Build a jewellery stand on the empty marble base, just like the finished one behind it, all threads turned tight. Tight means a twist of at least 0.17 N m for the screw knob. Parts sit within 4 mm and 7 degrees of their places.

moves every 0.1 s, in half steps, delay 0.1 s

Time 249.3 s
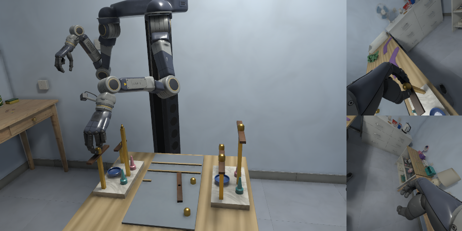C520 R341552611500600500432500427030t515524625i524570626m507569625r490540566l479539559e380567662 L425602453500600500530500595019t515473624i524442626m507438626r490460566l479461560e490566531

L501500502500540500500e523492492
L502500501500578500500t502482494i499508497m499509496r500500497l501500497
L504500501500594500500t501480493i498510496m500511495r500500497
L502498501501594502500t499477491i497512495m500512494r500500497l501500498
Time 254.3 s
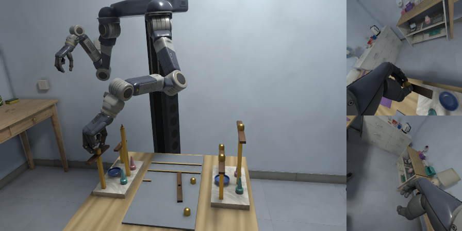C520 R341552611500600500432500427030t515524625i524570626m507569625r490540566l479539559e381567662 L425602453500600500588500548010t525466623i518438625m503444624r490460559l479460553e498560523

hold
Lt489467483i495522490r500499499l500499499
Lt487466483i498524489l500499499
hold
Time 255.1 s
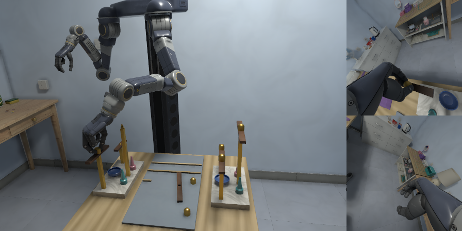C520 R341552611500600500432500427030t515524625i524570626m507569625r490540566l479539559e381567662 L425602453500600500588500548012t528468623i519437626m506443624r490458556l478458551e498560523

L502498501500484500500t499503500i500497500m500496500
L502498501500448500500t497506500i500494500m500492500r500501502l501500501
L501498502500418500500t492506501i502494500m501490501r500503503l500500502e484526533
L499498502500406500500t491504501i502498500m501493501r500501506l501501505
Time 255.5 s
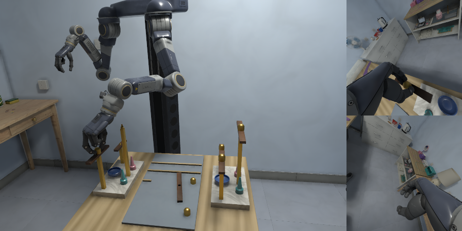C520 R341552611500600500432500427030t515524625i524570626m507569625r490540566l479539559e381567662 L425602454500600501566500575026t524474624i520431626m506434624r490460558l478459553e496563528

L501498502500412500500t492501501i503501500r500500504
L502498499498448499500t495500500i503502499r500500503l500500503
L502498499498484499500r500500502l500500502
Li501500500r500500502
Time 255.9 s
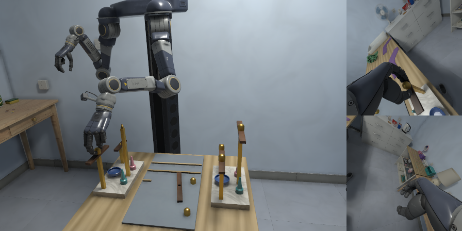C520 R341552612500600500432500427030t515524625i524570626m507569625r490540566l479539559e380567662 L425602454500600500530500595028t516475624i523432625m506432625r490460563l478460557e491566530

L504498501500500500500t499500500r500500502
Lr500500502l500500501
hold
Ll501501501
hold
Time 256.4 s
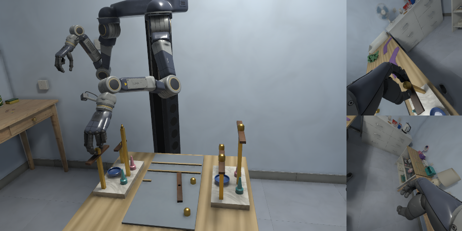C520 R341552611500600500432500427030t515524625i524570626m507569625r490540566l479539559e381567662 L425602454500600500530500595028t515475624i524432626m506432625r490460566l478460559e491566530

Lt500495500i500506500m500504500
L501500502
Li500506500m500504500
Lt500496500i500506500m500504500
Lt500501500i500501500m500504501
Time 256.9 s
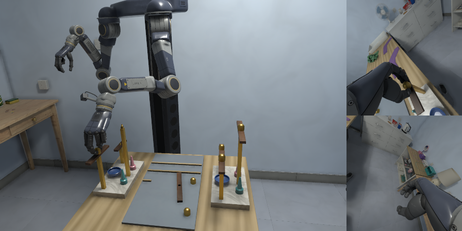C520 R341552611500600500432500427030t515524625i524570626m507569625r490540566l479539559e381567662 L425602454500600500530500595020t515471624i524437626m506435625r490460566l479461559e491566530

Lm500504500
Lt501491498i499506498m500502499
L500500500t502476493i498513496m499507496r500500498l500500498
Lr500500497l500500497
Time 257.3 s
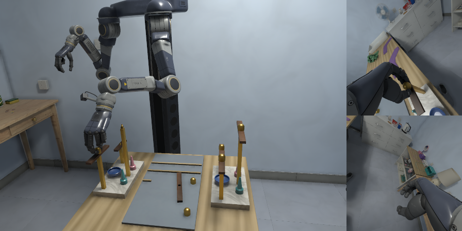C520 R341552611500600500432500427030t515524625i524570626m507569625r490540566l479539559e381567662 L425602454500600500530500595018t515472625i524439626m507439625r490460566l479461559e491566530

Lt502476491i498513495m499510495
L502500501500506500500t503475490i498514494r500500497l501500497
L502500501500532500500t503475490i497515494m500511495r500500497
L502498501500560500500t503474490l501499498
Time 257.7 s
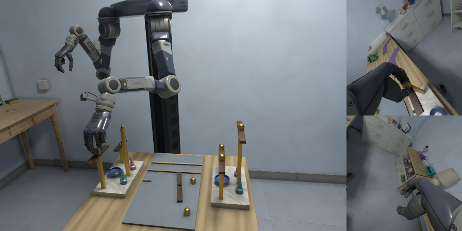C520 R341552611500600500432500427030t515524625i524570626m507569625r490540566l479539559e381567662 L425602454500600500535500594014t516468624i525440625m505439624r491460562l479461556e492565530

L502498501500570500500t501473489i497516494m500512495r500500497l500500498e533480478
L502498501500566500500t500470487i497518493l500500498
L502498499501540502500t498467485i497520492m500511494r499499497l500500498
Lt496467484i496521491m500511494
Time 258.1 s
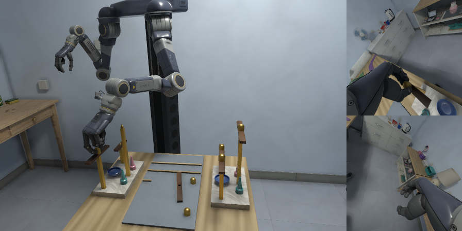C520 R341552611500600500432500427030t515524625i524570626m507569625r490540566l479539559e381567662 L425602453501600500572500570013t521468624i524439626m505441624r491461559l479461553e497562526

L499498504t494467484l500499499
Lt494468485m500512494r500499499
hold
Lt493468485m501512494r500498499l500499499
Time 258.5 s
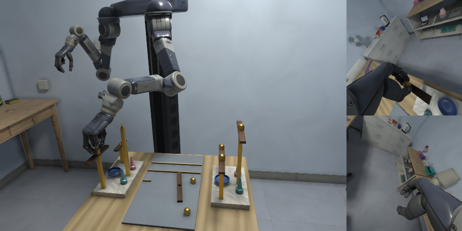C520 R341552611500600500432500427030t515524625i524570626m507569625r490540566l479539559e381567662 L425602453500600500575500566011t521467624i526440626m504441624r490459557l479460552e498562526

hold
L499498502
hold
Lt492468485r500499499
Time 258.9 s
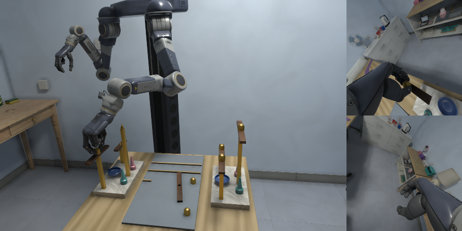C520 R341552611500600500432500427030t515524625i524570626m507569625r490540566l479539559e381567662 L425602453500600500575500566012t521467624i526440625m505440624r490458556l478459551e498562526

hold
Lt494470486i494519492
L501498504500502500500t495485495i497509497m501506497
Lt501500500i501500500m500501500r500501500
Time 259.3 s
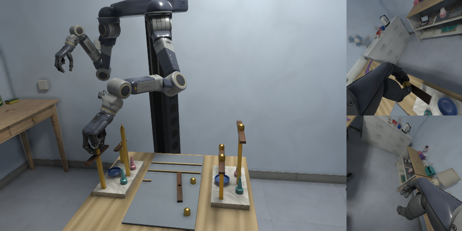C520 R341552611500600500432500427030t515524625i524570626m507569625r490540566l479539559e381567662 L425602453500600500575500566012t520467624i525439626m505440624r490457556l478459551e497562526

Lt501502500i501499500m500499500
L501498502500500500500t500502500i501497500m500498500
L502498499500480500500t499503500i500496500m500496500
L502498501500452500500t497505500i499493500m500493500r500501502l500501501
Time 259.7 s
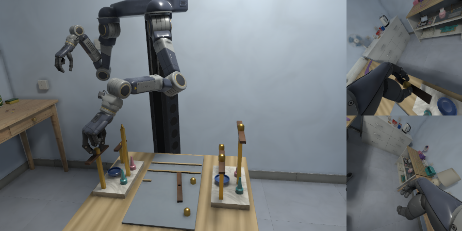C520 R341552611500600500432500427030t515524625i524570626m507569625r490540566l479539559e381567662 L425602454500600500574500567018t522470624i527437626m505438624r490458556l478459551e497562526

L501498504500434500500t496505500m501493500r500501506l500501503
L501498502500430500500t496503500i498497499m501497500r500501505l501502506
L500498500498448501500t497501500i498500500m501500501
L500498500498476501500t498500500r500500502l500500503
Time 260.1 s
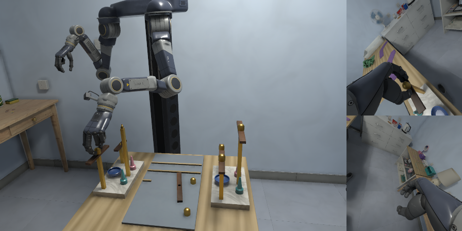C520 R341552612500600500432500427030t515524625i524570626m507569625r490540566l479539559e381567662 L425602454500600500536500593028t517475624i525431625m506431625r490459561l479461555e492565530

Lt498500500r500500502l500500503
Ll500500502
Lr500500502
Lr500500502l500500501
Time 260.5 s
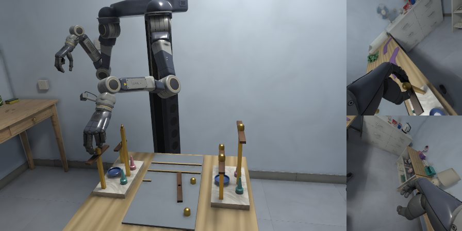C520 R341552611500600500432500427030t515524625i524570626m507569625r490540566l479539559e381567662 L425602453500600500530500595028t515475624i524432626m506432625r490459564l479461559e491566531

hold
Lr500500502
L502500501i500502500m500501500
Lt500496500i500506500m500505500
Li500506500m500505500
Lt500496501i500507500m500505500
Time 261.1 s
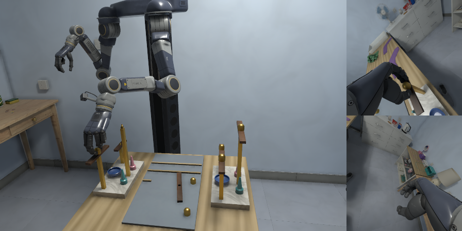C520 R341552611500600500432500427030t515524625i524570626m507569625r490540566l479539559e381567662 L425602453500600500530500595023t515473624i524435626m506435626r490459566l478461559e491566531

Lt500496501i500507500m500505500
Lt500501500i500507500m500503500
Lt500493498i499504499m500503499
Lt502481494i498507497m500507497r500500497l501500498
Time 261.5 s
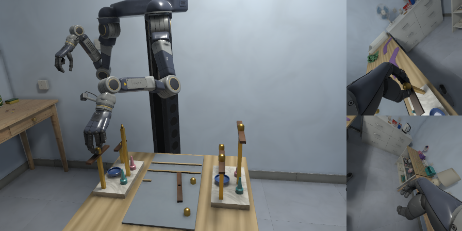C520 R341552612500600500432500427030t515524625i524570626m507569625r490540566l479539559e381567662 L425602454500600500530501595017t515473625i524442626m506439626r490459566l478461559e491566531

L502500501t503471490i498510495m499511495
Lt503476491m499510495l501500497
Lr499500497
L501498502500526500500i497512495m500511494l500500498
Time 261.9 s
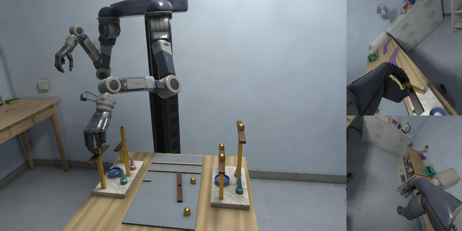C520 R341552611500600500432500427030t515524625i524570626m507569625r490540566l479539559e381567662 L425602454500600500530500595014t516469624i524441626m505439626r491459563l479461557e491566531

L501498502502564499500t502477492r500500497l500500498e533486483
L502498501500588500500t502476491i497513495m500512494r500500497l500499498
L504498501500596500500t499475490l501499498
L502498499500578500500m501510496r500499497l500499498
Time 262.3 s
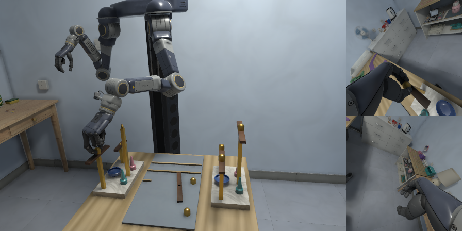C520 R341552611500600500432500427030t515524625i524570626m507569625r490540566l479539559e381567662 L425602454501600500572500569013t522468624i523440626m505441624r490460560l479460554e496563528

L500496500499540502500t492476491i498516494m501508496l500499498
L499496504t489477491r500499498
hold
Lt487477491r500499499l500499499
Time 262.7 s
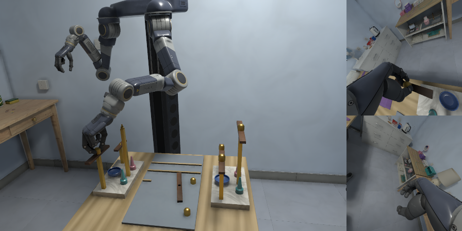C520 R341552611500600500432500427030t515524625i524570626m507569625r490540566l479539559e381567662 L425602453500600499588500548011t525467624i525440626m505442624r490459557l478459552e499559523

hold
Lt491481493i497512495m500506497
Lt495493498i499505499m500503499
Lt500501500i500499500m500499500r500501500l500501501
